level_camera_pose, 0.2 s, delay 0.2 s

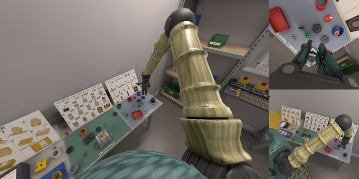R 110 684 720, 1 100 1, 22 -1 98, 23. Base. Camera 838, 0 66 75, 100 0 0
R527671430501600501522499598023 B500500500

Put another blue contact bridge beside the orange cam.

R511669411500600500452500587014
